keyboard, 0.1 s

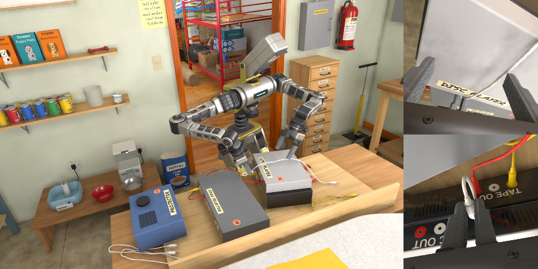R 148 774 1058, 39 92 3, -8 0 100, 10. L 327 726 1125, -44 89 -14, 31 1 -95, 88. Base. Camera 897, -5 47 88, 99 10 0

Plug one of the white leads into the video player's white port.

R> a1 f6 w16 x10 L> f8
